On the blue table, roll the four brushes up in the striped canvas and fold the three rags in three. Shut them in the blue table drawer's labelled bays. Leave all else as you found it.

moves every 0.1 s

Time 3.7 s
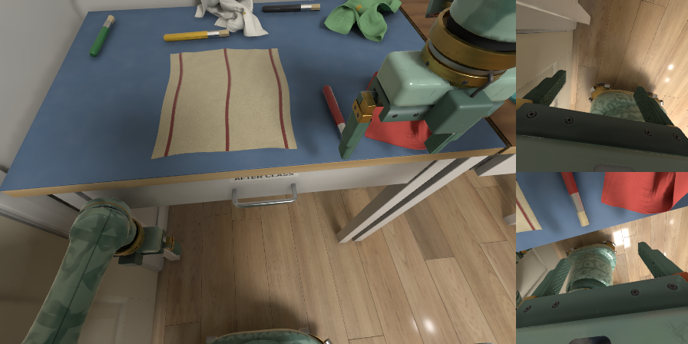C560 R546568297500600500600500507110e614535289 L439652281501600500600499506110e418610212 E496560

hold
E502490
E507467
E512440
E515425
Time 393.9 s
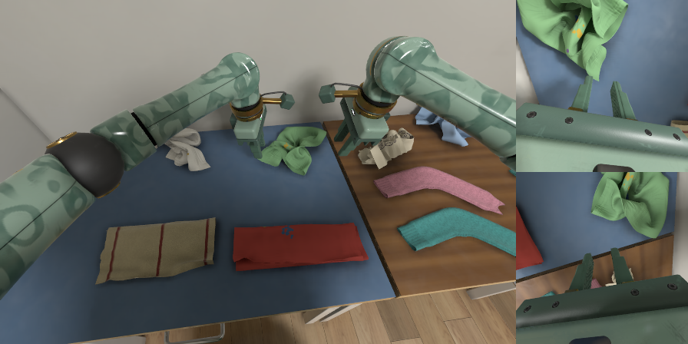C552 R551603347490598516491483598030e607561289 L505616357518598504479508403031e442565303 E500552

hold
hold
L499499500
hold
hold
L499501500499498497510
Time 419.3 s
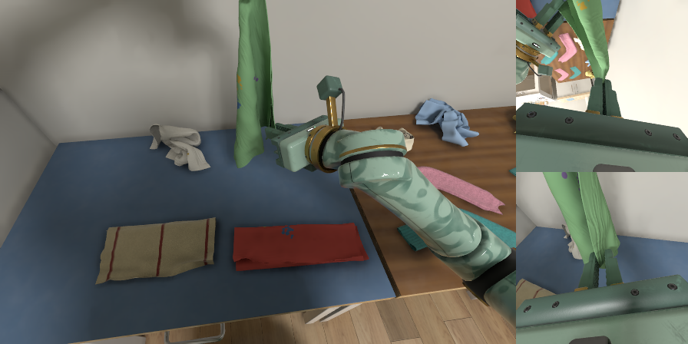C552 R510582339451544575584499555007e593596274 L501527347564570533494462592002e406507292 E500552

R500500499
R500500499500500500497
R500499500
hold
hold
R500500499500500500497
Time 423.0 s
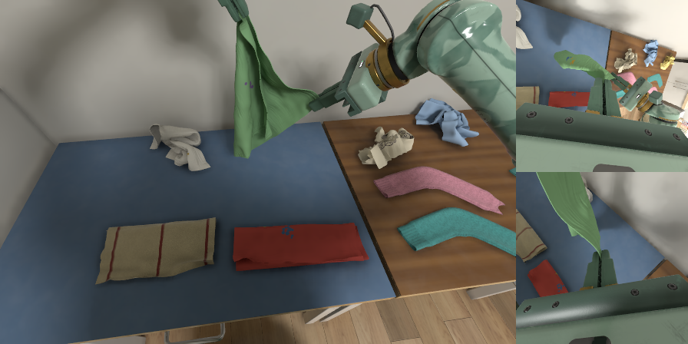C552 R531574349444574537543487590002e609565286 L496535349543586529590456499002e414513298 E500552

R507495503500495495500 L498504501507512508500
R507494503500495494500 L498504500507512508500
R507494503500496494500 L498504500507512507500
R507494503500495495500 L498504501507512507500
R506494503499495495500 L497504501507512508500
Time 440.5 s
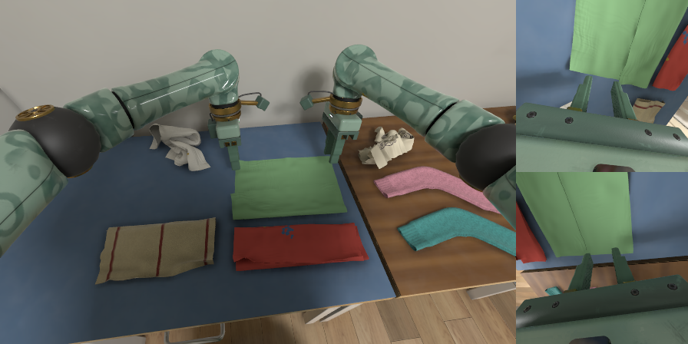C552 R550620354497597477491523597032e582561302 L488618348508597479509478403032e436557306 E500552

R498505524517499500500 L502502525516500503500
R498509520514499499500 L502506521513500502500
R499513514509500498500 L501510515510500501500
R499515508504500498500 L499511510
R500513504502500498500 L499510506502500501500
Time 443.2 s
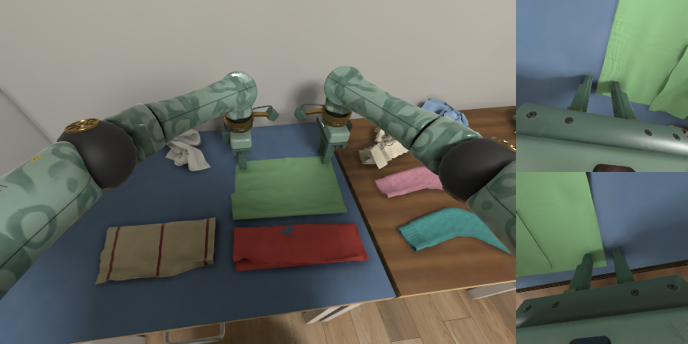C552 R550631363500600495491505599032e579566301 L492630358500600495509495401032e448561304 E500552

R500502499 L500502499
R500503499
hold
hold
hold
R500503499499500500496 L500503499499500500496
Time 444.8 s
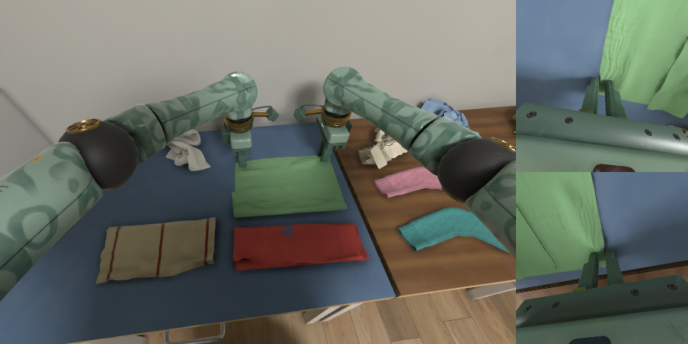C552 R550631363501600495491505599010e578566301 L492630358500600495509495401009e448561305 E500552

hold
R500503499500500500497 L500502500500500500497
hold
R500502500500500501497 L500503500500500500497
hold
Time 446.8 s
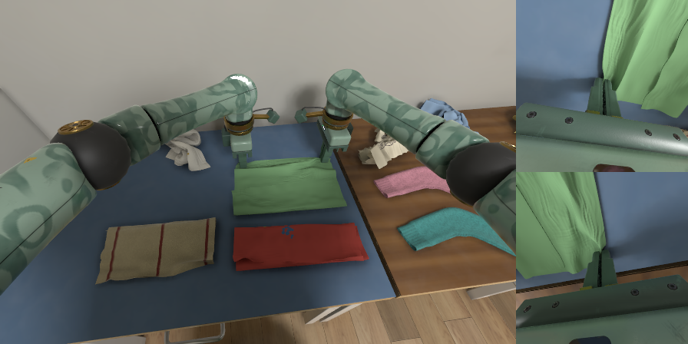C552 R550631361500600495491505599002e582567300 L492630356501600495509495401002e445562304 E500552

R501503497 L500502497
R501503497 L500502497
R501503497 L499502497
R500503497 L499503497
hold
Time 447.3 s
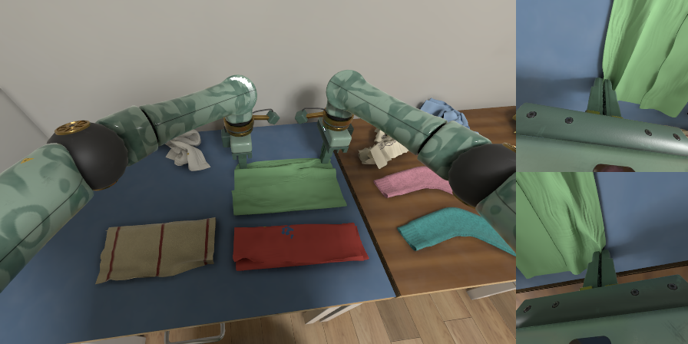C552 R550631360500600495490505599002e583567299 L492630355501600495509495401002e444562305 E500552

R501502498
hold
R501503499 L500502499
hold
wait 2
R500499501501500501500 L499499499501500499500
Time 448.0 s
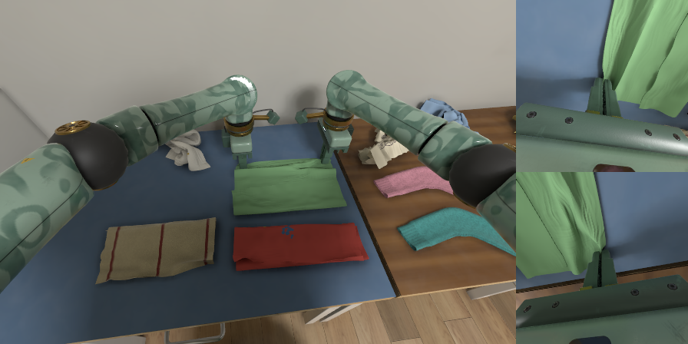C552 R550631360500600495490505599002e583567299 L492630355501600495509495401002e444562305 E500552

R500495503502501501500 L499494500503500498500
R500488504504501502500 L499488500505500498500
R500483503506500503500 L499484499506500498500
R500482499507500504500 L500482496507500499500
R500483494507500503500 L500482494507500499500
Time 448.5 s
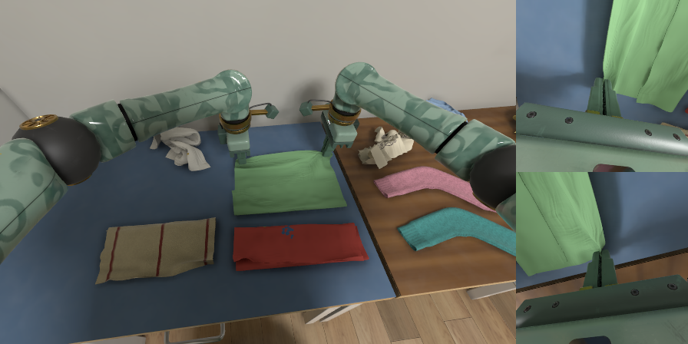C552 R550624361495600505491495599002e589566297 L492623354504600506509506401002e435560305 E500552

R501485490507500502500 L500484491508500499500
R501486488508500502500 L500486488508500500500
R501488486508500502500 L500487486508500500500
R501489484507500502500 L500488486508501500500
R501492483507499502500 L500491485507501500500
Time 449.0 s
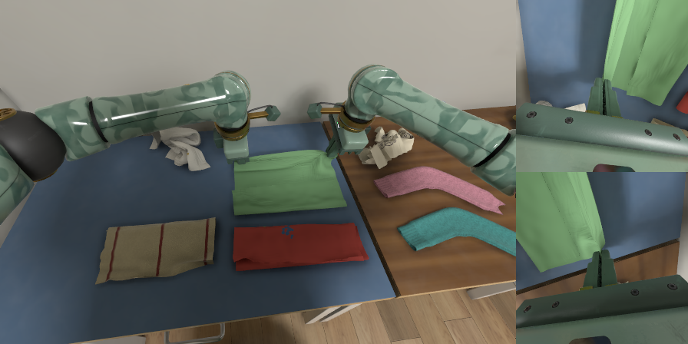C552 R550617354492598520492480598002e602566291 L492616348505598521508521402002e425557304 E500552

R501493483507499502500 L501494484507500500500
R502496482507500502500 L501495483507500500500
R502497482506500502500 L501497482507500500500
R501500482507500502500 L501499482508500500500
R501502483508500502500 L500502483508500500500
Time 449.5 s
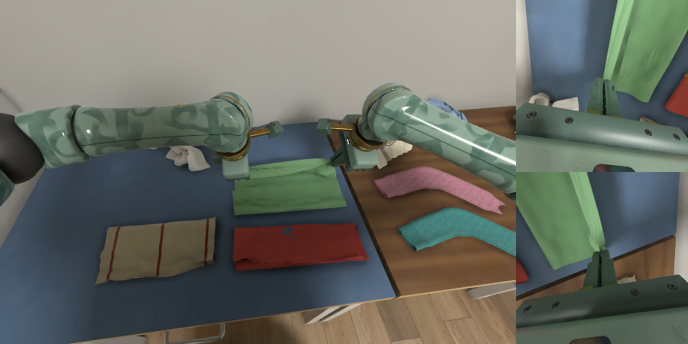C552 R551615345488594533492466594002e612568282 L493614339506594535509534406002e419556303 E500552

R502505483508499502500 L501504484508501500500
R502506484508499502500 L501505484509501500500
R501508485509500501500 L500508485510500501500
R501509486510500501500 L500509486510500501500
R502511487511500501500 L500511487510500501500
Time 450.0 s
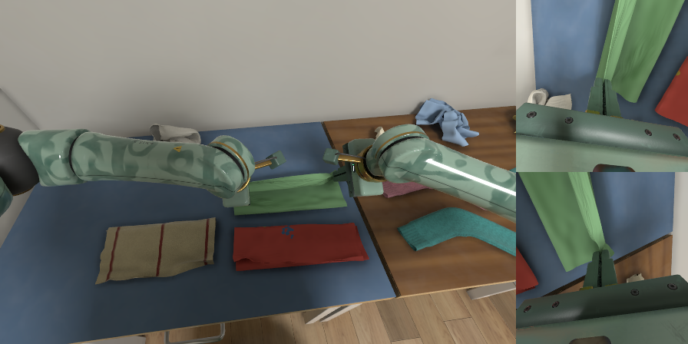C552 R552619337486586548492450587002e619572272 L493618331507586550508550414002e417560301 E500552

R501512487511500501500 L500512488511500502500
R500513488511500501500 L500513489512499502500
R501513491511500501500 L500513491511499502500
R501511494510501501500 L500511493509500501500
R501508496507501501500 L499508495507500501500
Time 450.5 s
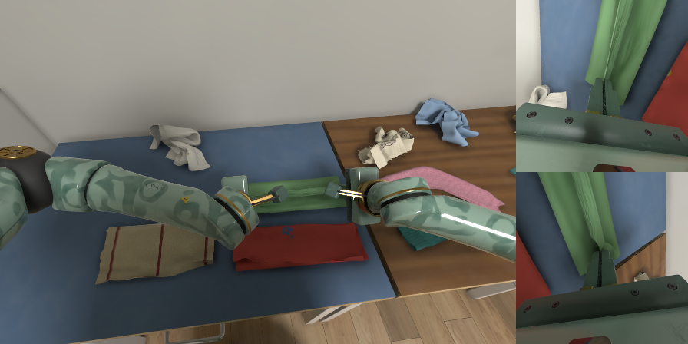C552 R552625332484576563493436576002e622577262 L494624326505576565507564424002e420568299 E500552

R500504497504500500500
L499501499501500500500
L500500500
hold
hold
R500498498502500501500 L500498499502500501500
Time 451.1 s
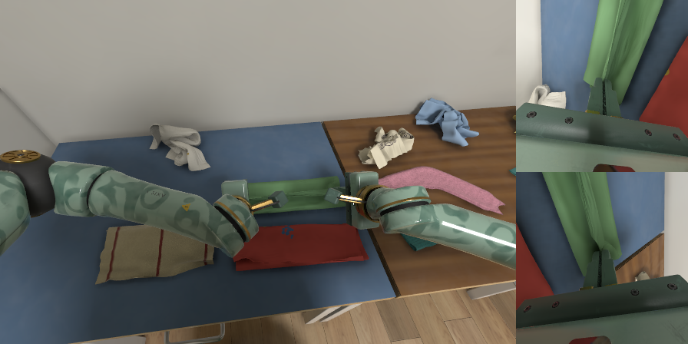C552 R552626331484574565493433574002e622578260 L494625326505574567507567426002e420570298 E500552

R500496495503500501500 L500497498504500501500
R500496494503500501500 L500496497504500501500
R500496494503500501500 L500496497504500501500
hold
R501499499501500500500
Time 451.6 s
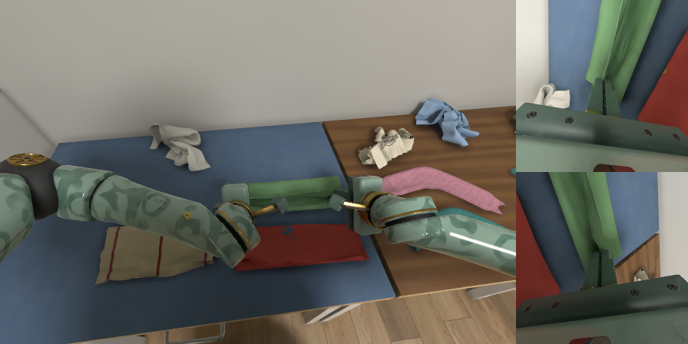C552 R552625329483571569494430571002e624578258 L494624325504570571506571430002e421571298 E500552

hold
hold
R500500499500500500518 L500499500500500500518
hold
hold
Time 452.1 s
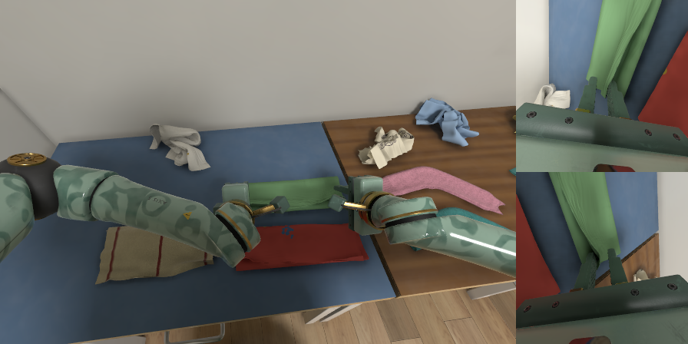C552 R552625329483570569494429571020e624578258 L494623325504570571506571430020e421571298 E500552

L500500499
hold
hold
hold
R500499497498500499500 L501499497498500500500
R500499494495500499500 L501499493495500499500
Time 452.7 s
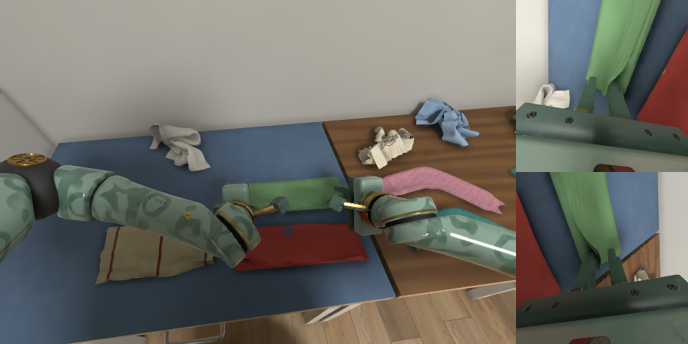C552 R552625329483571568494430571020e624577258 L494624324504571570506570429020e421571298 E500552

R500498491493500499500 L501499489492500499500e499494502
R501498489490500498500 L501499487489499499500
R501499488487500498500 L502498487486499498500
R501499487484500498500 L502499487484500498500
R501498488483500498500 L501498488484500498500
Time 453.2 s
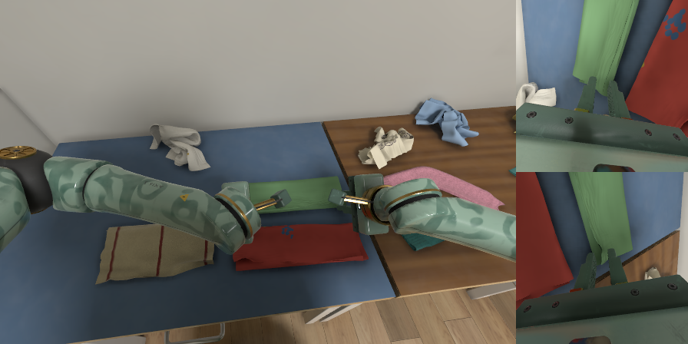C552 R552624323485584552492447584020e624575262 L495623318505584554508553416020e420568299 E500552

R501496490484500498500 L501496489484500498500
R501493492486500499500 L501493491485500498500
R500490494488500499500 L501490494488500499500
R500488495489500499500 L501488496489500499500
R500487496489499499500 L500488496489500499500
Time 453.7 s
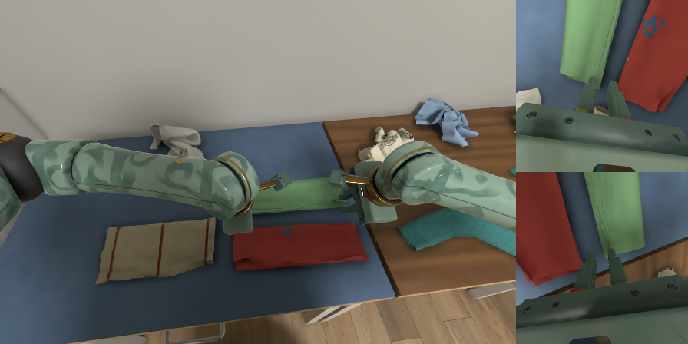C552 R552621319487594532492467594020e622570268 L495620314507594533509532406020e418563301 E500552

R500489497491500499500 L500490497491500499500
R500492498494500499500 L500492498494500499500
hold
R500499499499500500500
hold
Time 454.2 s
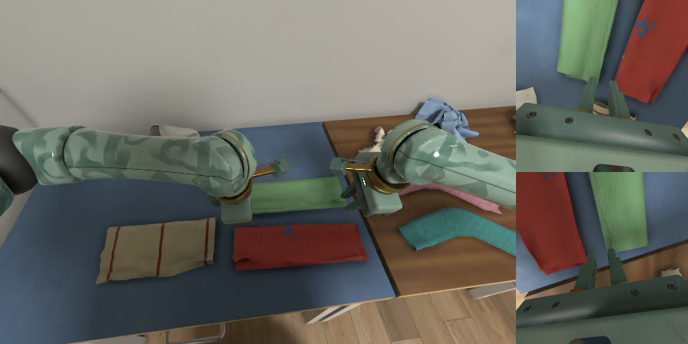C552 R552617318488597520491479597020e621567272 L495616313509597522509521403020e417560301 E500552

hold
B502500504
B506502514
B512503528
B516505539
B518505544
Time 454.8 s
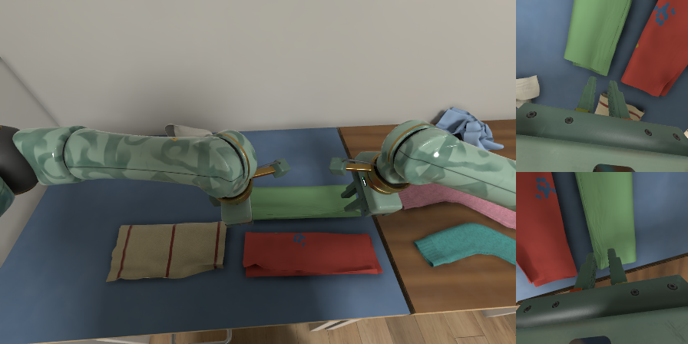C552 R552617318488597520491479597020e621567272 L495616313508597522509521403020e417560301 E500552

B518505542
B515504535
B509503522
hold
hold
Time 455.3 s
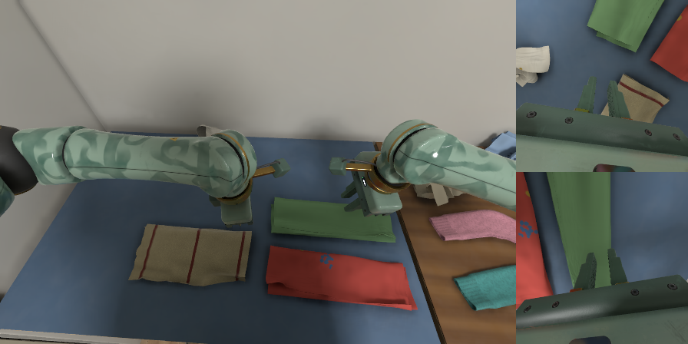C552 R553617318488597520491479597020e621567271 L495616313509597522509521403020e418560301 E500552

hold
hold
hold
hold
hold
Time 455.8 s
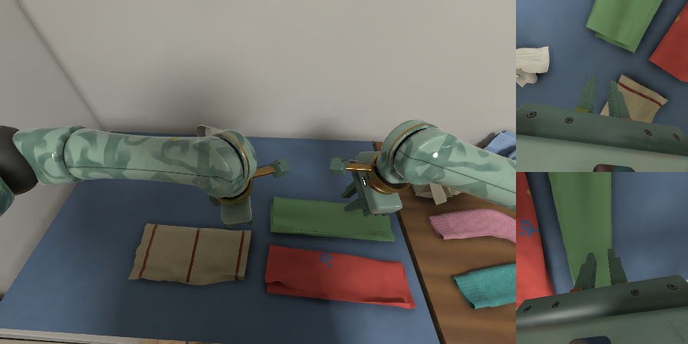C552 R553617318488597520491479597020e621567272 L495616313509597522509521403020e417560301 E500552

Le500506498
Le500521493
Le502534488
Le504538485
Le507538483
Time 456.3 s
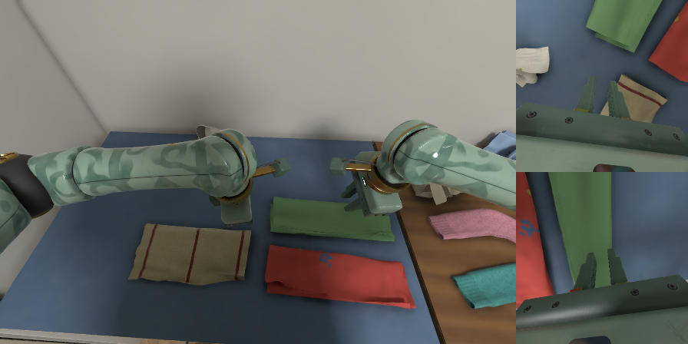C552 R553617318488597520491479597020e621567272 L495616313509597521509521403020e418572297 E500552

L499501500e509537482
Le512535481
Le513532481
L500500499e510520487
Le504507495
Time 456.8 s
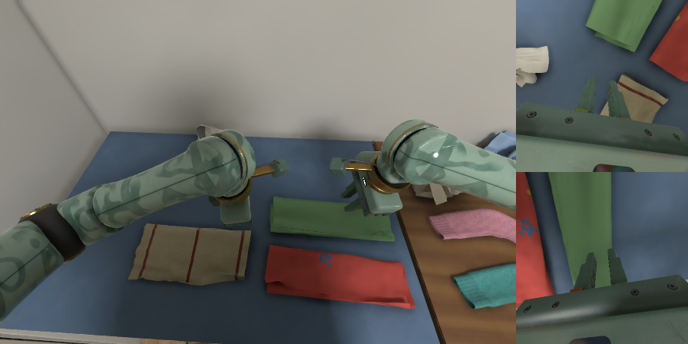C552 R552617318488597520491479597020e621567272 L495616313509597521510520403020e423589288 E500552

hold
hold
R495497502499502500510 L493495504500502500510
R489493505499503501500 L485491509500504500500
R481488508498505501500 L476486515500506500500
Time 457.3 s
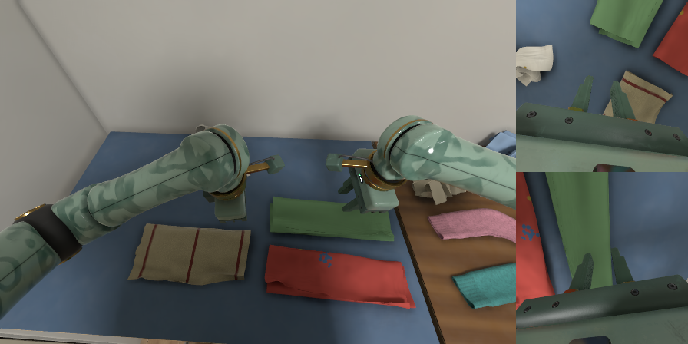C552 R550616319488597520494480598030e619567274 L492614315509597521507521402030e421588288 E500552

R477486510497507501500 L470483518500508500500e478491499
R475485512496508501500 L467481520500508501500e477490497
R473486513496507502500 L466482520500508501500e478490497
R471489514497505502500 L466484520501506500500
R469493515498504501500 L467488519501504500500
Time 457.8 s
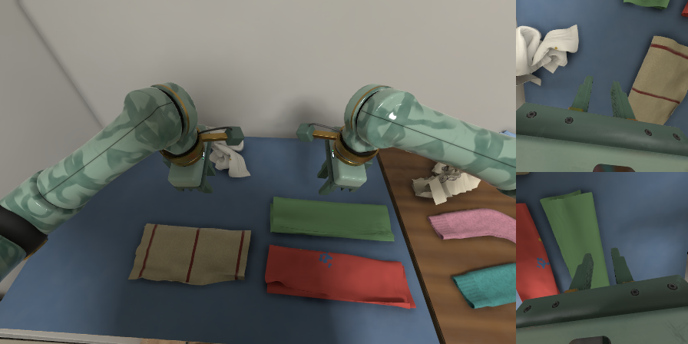C552 R538610326487598515506486599030e607565287 L477606325511597520494521402030e409583286 E500552

R465496517499502501500 L467491520502502501500
R463499518499501501500 L467494520
R462501519499500502500 L467496519502500501500e488501491
R461502520499500502500 L467496519e491503491
R461502520499500502500 L467497519502500500500e491501492
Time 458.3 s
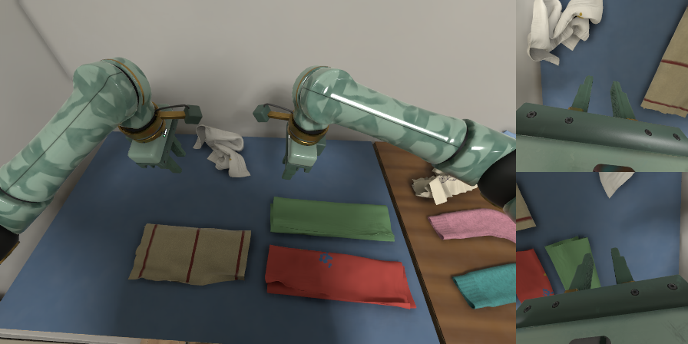C552 R517609337485598512509490599030e588565298 L457602337511597522491523403030e401581282 E500552

R462502519 L468497519502499500500e491500493
R469502516500499501500 L474497515502499501500
R478501511500499501500 L482498511
R489500506500500501500 L491498506
L497499501501500500500
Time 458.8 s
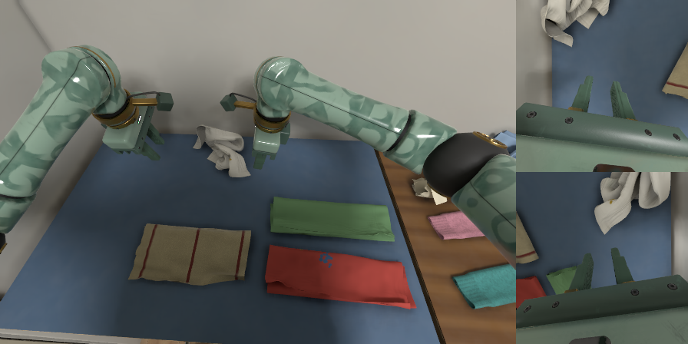C552 R503610344484598510508492599030e573565302 L445602344511596524491525404030e398581280 E500552

hold
hold
R498503501500497499500
R495507502500494498500
R491510503500490497500
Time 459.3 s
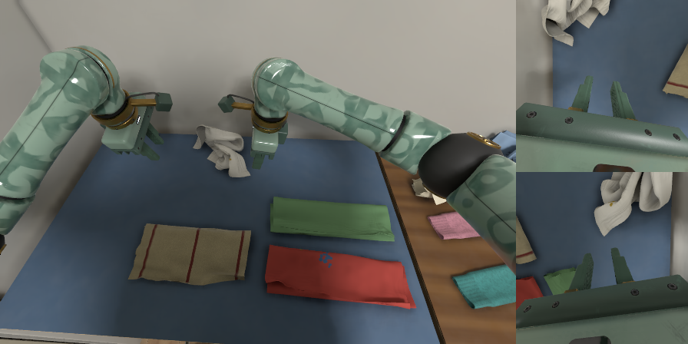C552 R502611344484598509506492599030e571565302 L445602344511596525491526404030e398581280 E500552

R489513504499488496500
R488514504499487495500
R488515504500486495500
R489515504500487495500
R491517504500488495500
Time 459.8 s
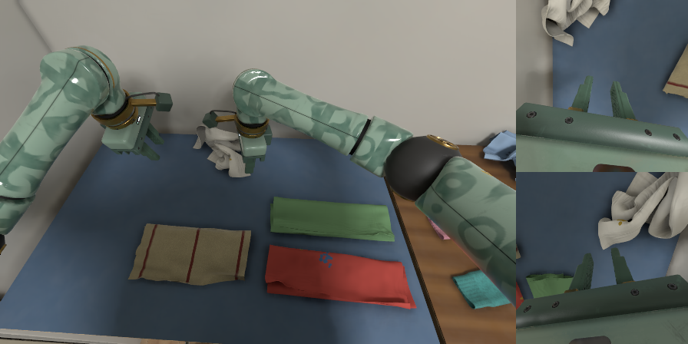C552 R496620347492600504479494598030e558567302 L445601344511596525491526404030e398581280 E500552

R494519503501491496500
R496520502502495496500
R498517501502497497500
R498512500501498498500
R499506500
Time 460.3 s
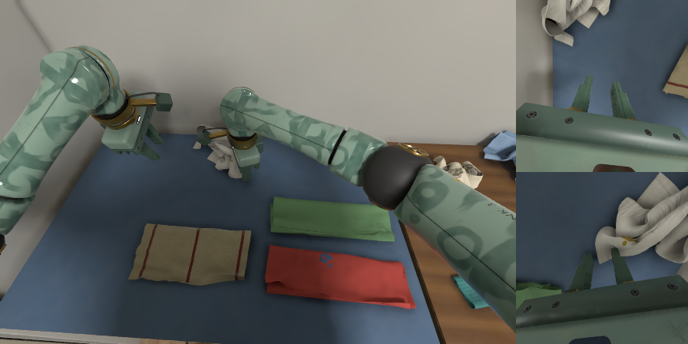C552 R494630348498600505469495595030e551569300 L445601344511596525491526404030e398581280 E500552

hold
hold
hold
hold
R500501499
R500502499
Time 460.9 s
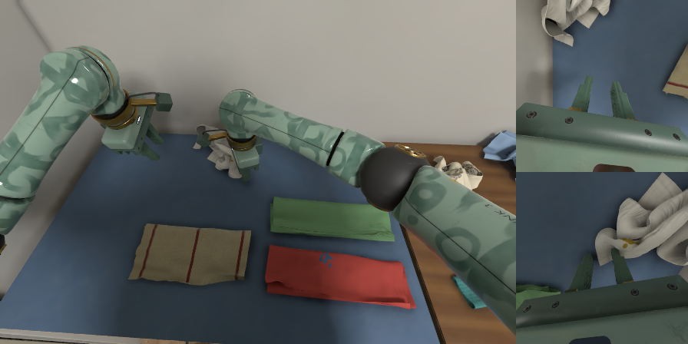C552 R493630348498600505469495595030e550569300 L445602344511596525491526404030e398581280 E500552

R500502500
R500502500
R500502500
R500503499
hold
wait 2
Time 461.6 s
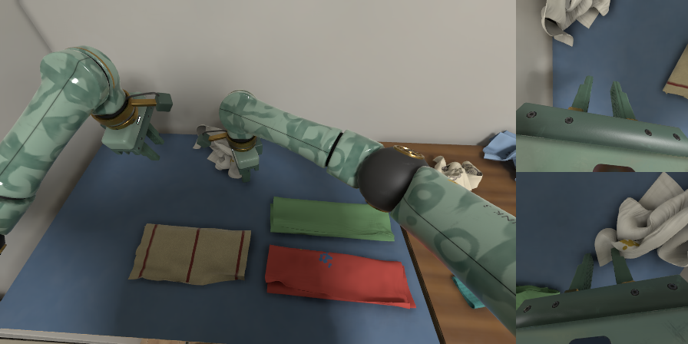C552 R493631348498600505469495595030e550570300 L445602344511596525491526404030e398581280 E500552

R500502499500500500496
hold
R500502500501500500496
hold
R500501500500500501496
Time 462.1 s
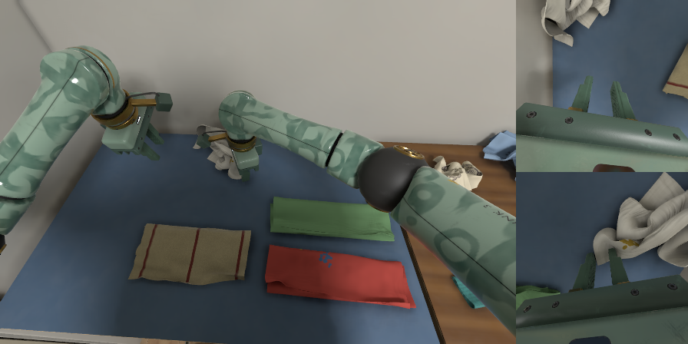C552 R493631348498600505469495595018e550570300 L445601344511596525491526404030e398581280 E500552

R500502500
R500502500500500500496
hold
R500502500500500500496
hold
